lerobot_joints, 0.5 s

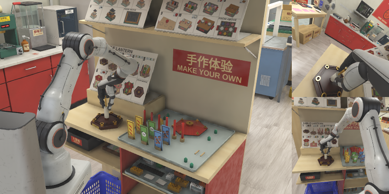R joints 14 32 89 23 72 -118, 662 -5 108, -7 3 -100, 45 89 0, 9, tips 21 45 176, 22 86 178, 9 64 89, -14 60 80, -31 60 72. Torso joints 536. Base. Camera -814 -572 831, 90 21 -39, 22 -97 0
{"j1.pos": 13.7, "j2.pos": 32.2, "j3.pos": 88.8, "j4.pos": 22.8, "j5.pos": 72.2, "j6.pos": -117.5, "grip.pos": 7, "thumb_x.pos": 20.8, "thumb_y.pos": 44.7, "thumb_z.pos": 176.3, "index_x.pos": 22.5, "index_y.pos": 86.2, "index_z.pos": 178.3, "middle_x.pos": 9.4, "middle_y.pos": 63.7, "middle_z.pos": 88.9, "ring_x.pos": -14.1, "ring_y.pos": 60.2, "ring_z.pos": 79.7, "little_x.pos": -31.2, "little_y.pos": 59.9, "little_z.pos": 72.3, "t1.pos": 536.5, "forward.pos": 0.0, "left.pos": 0.0, "turn_left.pos": 0.0}

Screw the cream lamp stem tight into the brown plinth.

{"j1.pos": 10.0, "j2.pos": 18.4, "j3.pos": 109.6, "j4.pos": 37.6, "j5.pos": 32.9, "j6.pos": -74.1, "grip.pos": 0, "thumb_x.pos": 22.6, "thumb_y.pos": 55.8, "thumb_z.pos": 173.5, "index_x.pos": 23.9, "index_y.pos": 75.3, "index_z.pos": 175.2, "middle_x.pos": 9.3, "middle_y.pos": 63.5, "middle_z.pos": 89.1, "ring_x.pos": -14.3, "ring_y.pos": 60.7, "ring_z.pos": 79.6, "little_x.pos": -30.4, "little_y.pos": 59.4, "little_z.pos": 72.5, "t1.pos": 536.4, "forward.pos": -0.1, "left.pos": -0.1, "turn_left.pos": 0.0}
